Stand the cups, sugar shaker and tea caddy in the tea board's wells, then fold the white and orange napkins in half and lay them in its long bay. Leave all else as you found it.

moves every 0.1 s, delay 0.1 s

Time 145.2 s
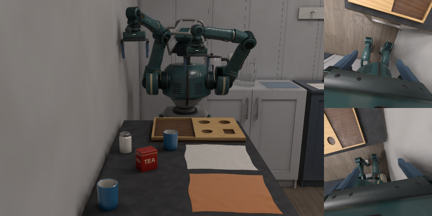C514 R464551710503600500400503503110e498525770 L546574736500600500400500501110e617533756

hold
B500501500
B501503500
B501507500
B502511500
B502514500
B503517500
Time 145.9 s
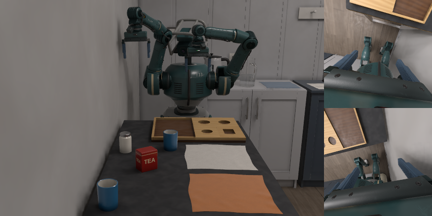C514 R467552709503600500400503503110e501525769 L548574736500600500400500501110e619533756

B504520500
B504523500
B505526500
B505528499
B505531499
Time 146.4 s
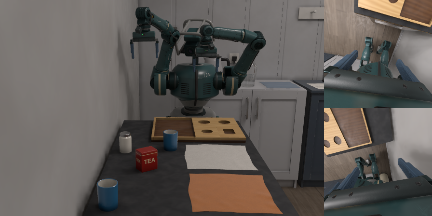C514 R478551707503600500400503503110e512525767 L559574734500600500400500501110e630533753

B506533500
B506534500
B506536500
B506537500
B507538500
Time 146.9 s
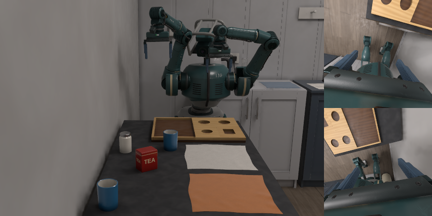C514 R496552704503600500400503503110e530525764 L577574730500600500400500502110e648533750

B507539499
B508541499
B507540500
B507540500
B507539500
